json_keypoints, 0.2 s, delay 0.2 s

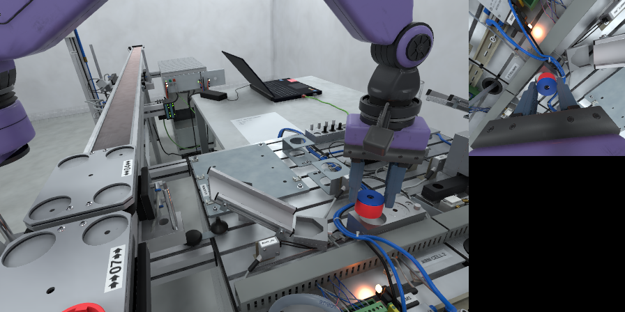R 592 -64 81, 0 0 -100, -78 62 0, 39. Camera 311 -328 348, 22 85 -48, 95 -29 -8
{"arm": {"points": [591.2, -64.0, 201.4, 614.5, -82.1, 81.5, 568.5, -45.6, 81.4]}}

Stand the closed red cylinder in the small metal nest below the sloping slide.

{"arm": {"points": [519.7, -36.3, 200.2, 539.5, -49.6, 80.1, 498.8, -22.5, 80.4]}}
